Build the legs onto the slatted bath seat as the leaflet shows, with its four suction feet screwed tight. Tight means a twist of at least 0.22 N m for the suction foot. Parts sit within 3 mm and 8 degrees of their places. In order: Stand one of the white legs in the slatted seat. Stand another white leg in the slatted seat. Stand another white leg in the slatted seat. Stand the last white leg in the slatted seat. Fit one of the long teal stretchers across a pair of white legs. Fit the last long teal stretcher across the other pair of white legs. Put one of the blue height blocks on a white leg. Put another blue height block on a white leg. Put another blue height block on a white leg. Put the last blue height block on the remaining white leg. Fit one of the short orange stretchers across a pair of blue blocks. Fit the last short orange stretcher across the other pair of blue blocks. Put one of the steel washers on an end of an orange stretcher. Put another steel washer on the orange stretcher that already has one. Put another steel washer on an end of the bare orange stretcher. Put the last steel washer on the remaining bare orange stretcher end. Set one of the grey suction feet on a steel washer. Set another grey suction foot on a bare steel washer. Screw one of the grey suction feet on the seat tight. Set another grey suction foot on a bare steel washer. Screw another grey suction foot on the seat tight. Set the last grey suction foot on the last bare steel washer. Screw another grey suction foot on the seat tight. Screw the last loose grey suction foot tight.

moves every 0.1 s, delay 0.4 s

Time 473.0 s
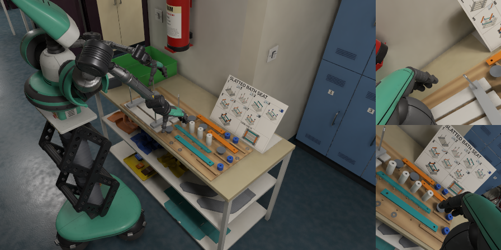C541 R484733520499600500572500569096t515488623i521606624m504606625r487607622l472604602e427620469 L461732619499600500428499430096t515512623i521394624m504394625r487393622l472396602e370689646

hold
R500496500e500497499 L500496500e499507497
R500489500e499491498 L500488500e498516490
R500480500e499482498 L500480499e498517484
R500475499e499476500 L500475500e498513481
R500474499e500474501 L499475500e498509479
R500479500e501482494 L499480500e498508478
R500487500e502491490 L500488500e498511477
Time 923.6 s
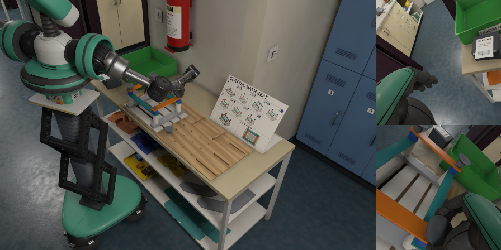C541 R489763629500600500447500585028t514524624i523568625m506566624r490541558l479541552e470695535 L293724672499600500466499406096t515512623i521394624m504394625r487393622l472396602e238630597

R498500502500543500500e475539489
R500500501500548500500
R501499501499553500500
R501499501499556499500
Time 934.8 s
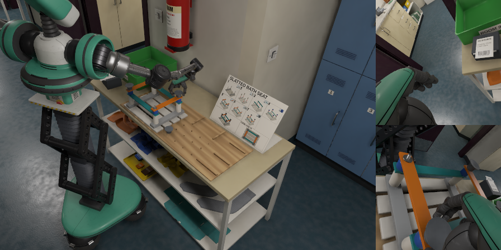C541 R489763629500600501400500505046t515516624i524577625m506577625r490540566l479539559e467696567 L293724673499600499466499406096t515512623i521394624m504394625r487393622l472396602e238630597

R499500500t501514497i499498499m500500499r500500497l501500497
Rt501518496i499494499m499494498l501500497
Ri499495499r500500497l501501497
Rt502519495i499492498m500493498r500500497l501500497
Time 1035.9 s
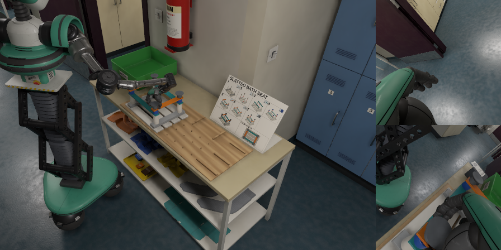C541 R456763599501600501413500549046t515516624i524577625m506577625r490541566l478539559e408697554 L225724700499600499486499401096t515512623i521394624m504394625r487393622l472396602e186630614

Rt500508500i500492500m500492500
Rt500512500i500489500m500488500
Rt500501500i500498500m500499500
Rt501503499m500502499r500500499l501500500
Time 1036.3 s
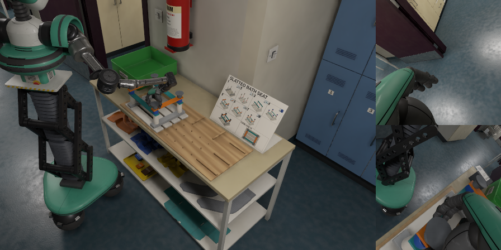C541 R456762599501600500412501547046t515516624i524577625m506577625r490541566l478539559e408696555 L225724700499600499486499401096t515512623i521394624m504394625r487393622l472396602e186630614

Rt501511497i499499499m500501498r500500497l501500498
Rt502519496i499494499m500494498
Ri499494499r500500497l501500497
R498499501500503500500t502519496i499492499m500493499r500500497
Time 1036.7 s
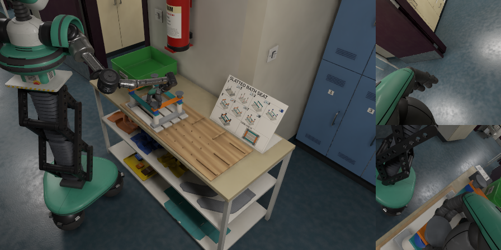C541 R457762599501600500412501547033t515521625i524570625m506568625r490541566l478539559e408696555 L225724700499600499486499401096t515512623i521394624m504394625r487393622l472396602e186630614

R498499501500522500500l500500498
R498499502500544500500t501517496r500500497l500500498
R498499501500556499500l500500498e457516476
R499499501500559499500r500501497l500501498
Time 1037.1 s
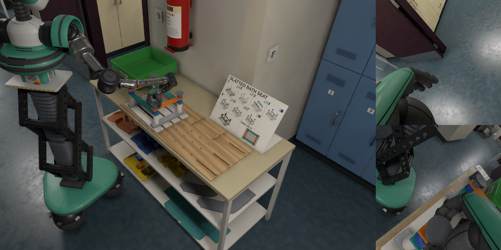C541 R457763599501600500412500547029t515525623i523570625m506568624r490540563l479540557e408696555 L225724700499600499486499401096t515512623i521394624m504394625r487393622l472396602e186630614

R499499501500559499500r500501497l500501498
R500499502500559499500
R500499502500559499500r500501498l500501498
R501499501500559499500
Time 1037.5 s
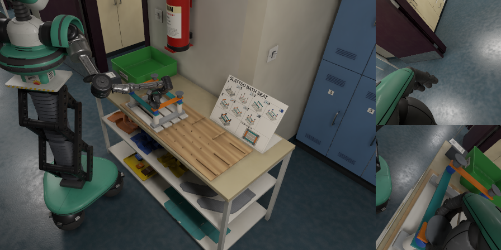C541 R457763599500600500445500583029t515524624i523569625m507567624r490540560l479540554e398701549 L225724700499600499486499401096t515512623i521394624m504394625r487393622l472396602e186630614

R501499501500559499500e454517506
R502499501500558499500r500501499
R502500501500557500500
R502499500500557500500e480520523
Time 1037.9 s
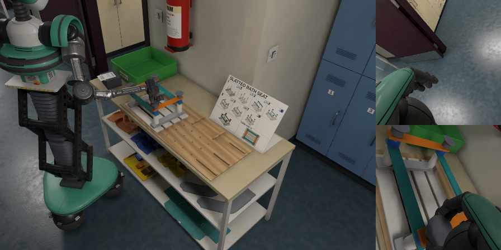C541 R456763599500600499523501597029t515524624i523569625m507567624r490541557l478541552e377707544 L225724700499600499486499401096t515512623i521394624m504394625r487393622l472396602e186630614

R502499499499557500500e497511514
R503499498498558500500e514506508
R503499497499559500500e530506508
R502499497499559500500e543503509
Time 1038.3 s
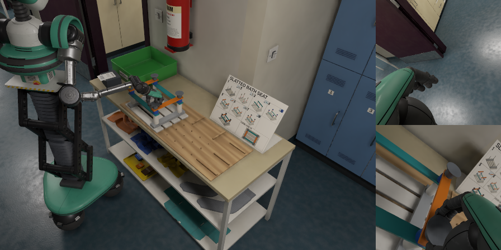C541 R456762599500600501587500550029t515525624i523569625m507567624r490542556l478542551e360716550 L225724700499600499486499401096t515512623i521394624m504394625r487393622l472396602e186630614

R502499496499559500500e549505517
R502499495498557501500t500514497i499494499m499496499e540513532
R501498495498539501500t500506499i500498500m500499500e524513530
R500498496499517501500t500501500i500501500m500501500
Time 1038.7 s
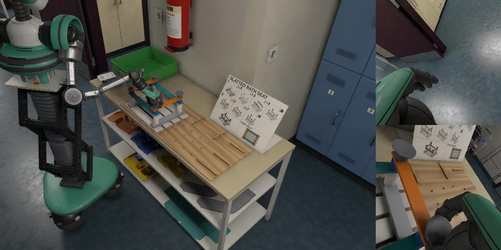C541 R456762599500600502596500472029t516524624i523569625m507567624r490542556l478542551e363719555 L225724700499600499486499401096t515512623i521394624m504394625r487393622l472396602e186629614

Rt500501500i500502500m501502500
Rt500501500i500503500m500503500
Rt500501499i500503500m500504500
Rt499499499i500506500m500507500r500500501l500500501
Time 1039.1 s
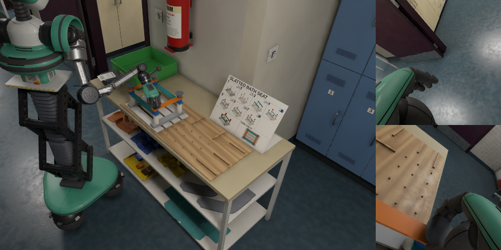C541 R457762599502600500551499414031t515522624i523569625m506566624r490542556l478542551e378724565 L225724700499600499486499401096t515512623i521394624m504394625r487393622l472396602e186630614

Rt499498499i500506500m500507501r500500503l500499504
Rt498498500m500506501r500499504l500499503
Rr500498507l501498505
R500500500500497501500r500499504l501500503
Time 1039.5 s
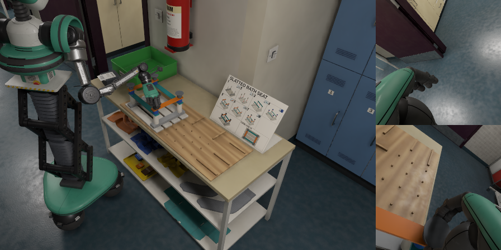C541 R457762598502600500550499413038t516517624i523572625m507569624r490542556l478542551e378724565 L225724700499600499486499401096t515512623i521394624m504394625r487393622l472396602e186630614

R501500500500479501500r500500503l500500503
R501500500500458500500r500500502l500500502e486477458
R500500499500445500500t500501500
R499499499500442500500r500500502e485456446
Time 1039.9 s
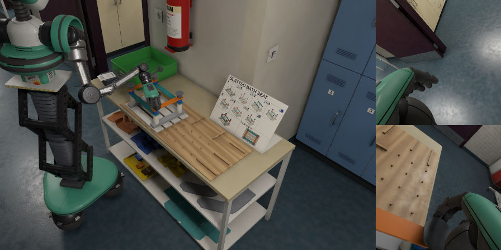C541 R457762598501600500550500413048t515514624i523577625m507577625r490541561l478540555e378724565 L225724700499600499486499401096t515512623i521394624m504394625r487393622l472396602e186630614

R499499500500441500500r500500502l501500501
R499499500501442500500
R500499501501447500500e503453470
R500499501501453500500l500499501e505466482
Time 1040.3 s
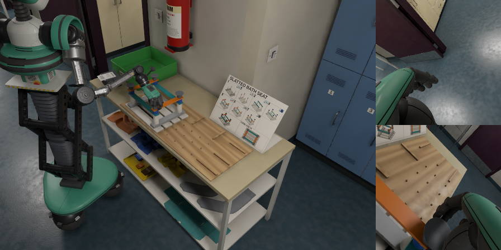C541 R457762598500600500590500456048t515515624i523577625m507577625r490541565l478540558e373711547 L225724700499600499486499401096t515512623i521394624m504394625r487393622l472396602e186630614

R501499501501457500500e504483492
R500500500501458500500e506493498
R500500499501458500500e510498501
R500500499501457500500e512508507
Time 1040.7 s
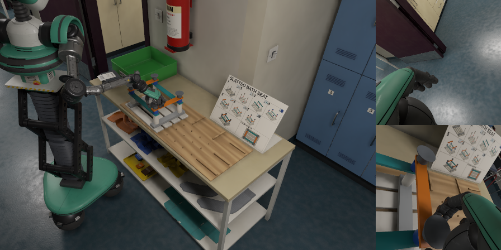C541 R457762599500600499597500523047t515515624i523577625m507577625r490541566l479540559e373696535 L225724700499600499486499401096t515512623i521394624m504394625r487393622l472396602e186630614

R501500501501455500500e512524516
R500499502501452501500e516534525
R499500502501448501500e525534532
R499500501500444501500e538518529
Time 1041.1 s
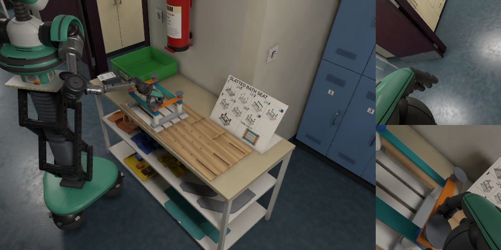C541 R456763599500600499568500574047t515515624i523577625m507577625r490541566l479539560e376691533 L225724700499600499486499401096t515512623i521394624m504394625r487393622l472396602e186630614

R500499501500442501500
R500499500500441501500
R500499500500441501500
R500499500499444500500
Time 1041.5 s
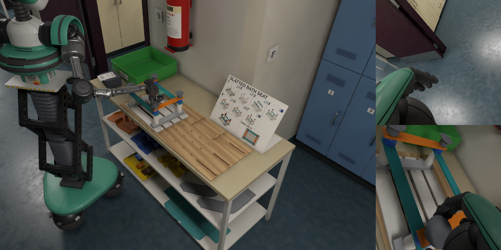C541 R456763599501600500507500600047t515515624i523577625m507577625r490541566l479539560e382703542 L225724700499600499486499401096t515512623i521394624m504394625r487393622l472396602e186630614

R500499499499462500500
hold
R499500499499497501500
hold
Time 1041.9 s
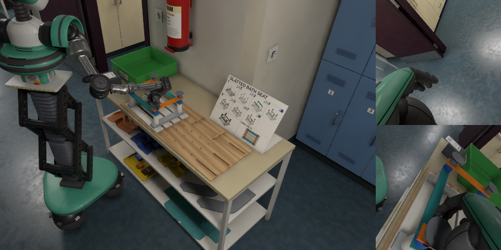C541 R456763599501600501432500573047t515515624i523577625m507577625r490541566l479539560e401700551 L225724700499600499486499401096t515512623i521394624m504394625r487393622l472396602e186630614

Rt500502500i500498500m500498500
R501500500500500500500t500508500i500493500m500493500
Rt500512500i500489500m500489500
Rt500511500i500490500m500490500
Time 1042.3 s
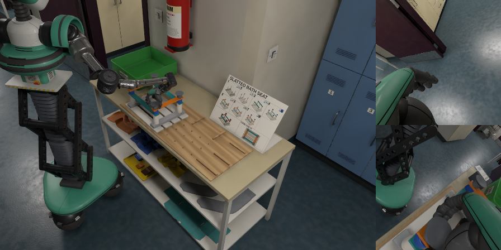C541 R456763599501600501412500547047t515515624i523577625m507577625r490541566l479539560e408697555 L225724700499600499486499401096t515512623i521394624m504394625r487393622l472396602e186630614

Rt500502500i500502500m500502500r500500499l500500499
Rt501508498i499500499m500502499r500500497l500500498
Rt502516495i499496498m499498497l501500497
Rt502518496i499494499m499494498r500500497
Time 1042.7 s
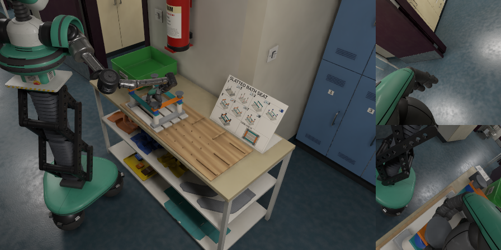C541 R456763599501600500412500547035t515521624i523571625m507571625r490541566l479539560e408697555 L225724700499600499486499401096t515512623i521394624m504394625r487393622l472396602e186630614

R498499501500502500500t501519495i500492498m500492498r500500497l501501497
R498498501500521500500t501517496i500492499m500493499
R498498501500543499500r500500497l500500498e470512481
R498498501500555499500r500500497l500500498
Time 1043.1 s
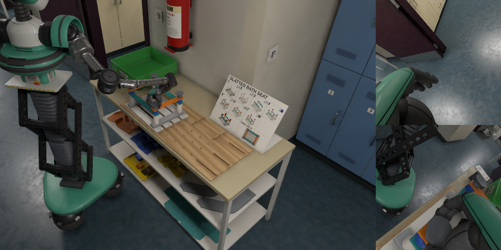C541 R457763599500600500412500547030t515524623i523569624m506569623r490541564l479539558e409697555 L225724700499600499486499401096t515512623i521394624m504394625r487393622l472396602e186630614

R499498501500558499500l500500498
R499499501500559500500r500501497l500501498
R500499501500559499500
R500499501500559499500
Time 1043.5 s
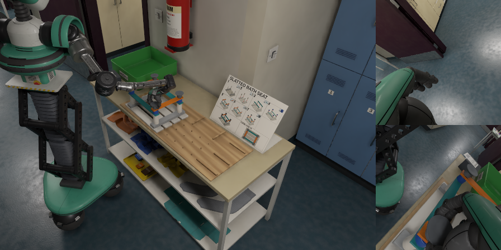C541 R457763599500600500428500570028t515525623i524568625m506567624r490541561l479540555e403699552 L225724700499600499486499401096t515512623i521394624m504394625r487393622l472396602e186630614

R501499501500559499500i498492498r499501499l500501499
R501499501500559499500
R501499501499558499500e458522517
R502499500500557500500r500501499l500501499e467523522
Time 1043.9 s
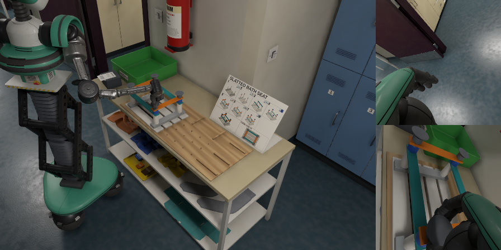C541 R456763599500600500511500599028t515525623i524568625m506567624r491541557l479540552e377707544 L225724700499600499486499401096t515512623i521394624m504394625r487393622l472396602e186630614

R502499500500555500500e482516517
R502498499499555500500e498510511
R502498498499557500500e510512514
R502498497499559500500e524511515
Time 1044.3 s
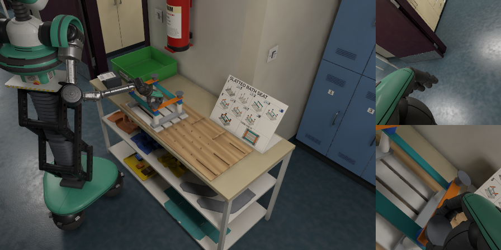C541 R456763599501600500580499559028t515525623i524568625m506567624r490542557l478541552e360715549 L225724700499600499486499401096t515512623i521394624m504394625r487393622l472396602e186629614

R502498497499559501500e540507512
R502498496499559501500e552502512
R502498495499558501500t500515497i499493499m500495498e548508525
R501498495499543501500t500507499i499497500m500498500e530510527
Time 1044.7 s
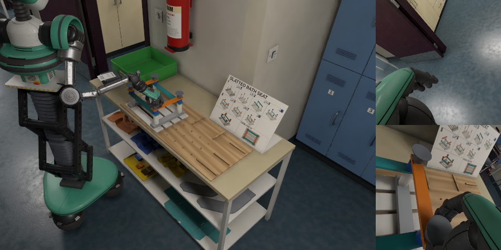C541 R456763599501600501600499495028t516525623i524568624m506567624r490543556l478542551e360718553 L225724700499600499486499401096t515512623i521394624m504394625r487393622l472396602e186630614

R500498496499521501500t500501500i500501500m500501500
R500498496t501500500i500502500m500502500
Rt501501500i500502500m500503500
Rt500501499i500503500m500503500
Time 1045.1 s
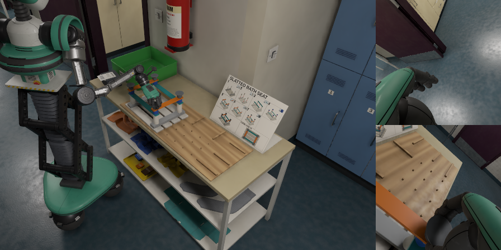C541 R457763599502600501558500419029t516523624i524568625m506566624r490543556l478542551e378723563 L225724700499600499486499401096t515512623i521394624m504394625r487393622l472396602e186630614

R500499498t499500499i500504500m500504500
Rt498498499i500506500m500508500r500500503l500498504
Rt498497500i500505501m500507501r500499504l500499503
Rm500505501r500498507l501498506
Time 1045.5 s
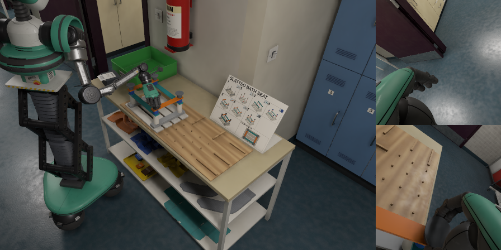C541 R457763598502600501550500413035t516519624i524570625m506568624r490543556l478542551e379723564 L225724700499600499486499401096t515512623i521394624m504394625r487393622l472396602e186630614

Rt499498501i500502501r500499504l500500503
R500500500500485501500t499499500r500501503l500500503
R501500500500465501500t499500500r500500502l500500502
R500500500500452500500t500502500i500500499e484469453
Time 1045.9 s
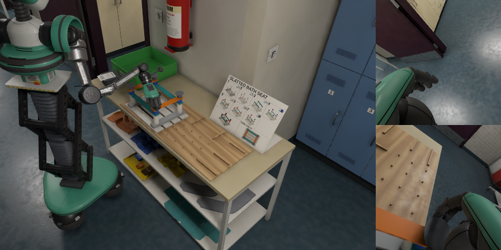C541 R457762598502600500550500413046t515515624i524576625m506576625r490542559l478541554e379723564 L225724700499600499486499401096t515512623i521394624m504394625r487393622l472396602e186630614

R499500499500448500500
R499500500500447500500r500500502l501500501
R500500500500447500500r500500502e495452458
R499500501501447501500r500499501l501499501e496458468
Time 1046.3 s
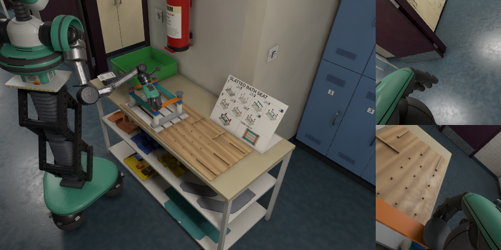C541 R457762598501600500574500432048t514514624i524578626m506577625r490541564l478540558e375717553 L225724700499600499486499401096t515512623i521394624m504394625r487393622l472396602e186630614

R499500501501447501500e495470480
R500499501501450500500e502474486
R501499500501454499500e509480491
R501499499501457500500e512488496
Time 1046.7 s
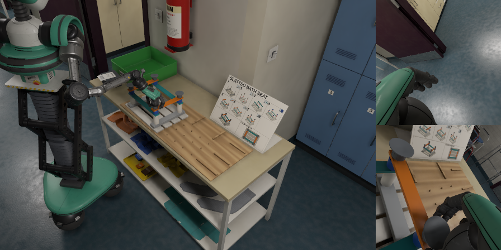C541 R457763598501600499600499490047t515516624i524577625m506577625r490541566l479540559e373703540 L225724700499600499486499401096t515512623i521394624m504394625r487393622l472396602e186630614

R501500500501458500500e511502503
R501500501501456500500e510518512
R500500502501453501500e511534523
R499499502501450501500e518539531
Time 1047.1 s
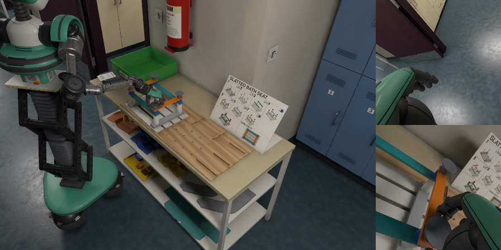C541 R456763599500600498582501557047t515516624i524577625m506577625r490540566l479539560e374692534 L225724700499600499486499401096t515512623i521394624m504394625r487393622l472396602e186630614

R499500501501448501500e531524528
R499500501501447501500
R500499500500447501500
R500499500499447501500
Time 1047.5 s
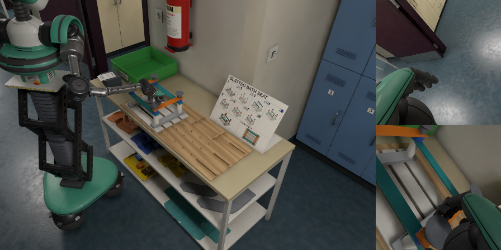C541 R457763599501600499525500597047t515516624i524577625m506577625r490540566l479539560e380702541 L225724700499600499486499401096t515512623i521394624m504394625r487393622l472396602e186629614

R500500499499448501500
R500500500499449501500
R500499499499464501500
hold
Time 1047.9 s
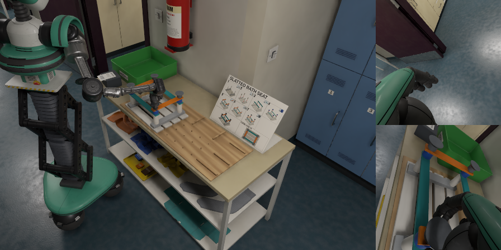C541 R456763599502600501462500592047t515516624i524577625m506577625r490540566l479539560e393702547 L225724700499600499486499401096t515512623i521394624m504394625r487393622l472396602e186630614

R499500499499496500500
hold
R500500500500500500500
hold
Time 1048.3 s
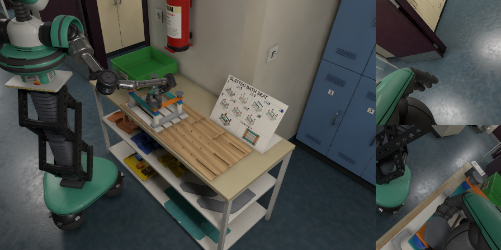C541 R456763599501600501413500550047t515516624i524577625m506577625r490540566l479539560e408697554 L225724700499600499486499401096t515512623i521394624m504394625r487393622l472396602e186630614

hold
hold
R500499499t500502500i500499500m500499500
Rt500507500i500494500m500493500
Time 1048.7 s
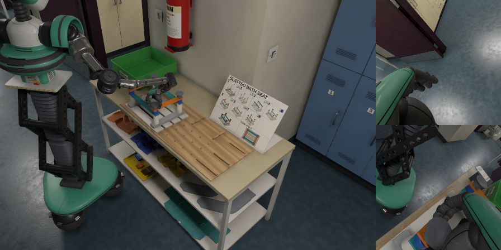C541 R456763599501600501412500547047t515516624i524577625m506577625r490540566l479539560e409697555 L225724700499600499486499401096t515512623i521394624m504394625r487393622l472396602e186630614

R500500499t500512500i500489500m500488500
Rt500508500i500489500
R500500501t501503499i500502500m500502499
Rt501509498i499501500m500503499r500501498l500501498
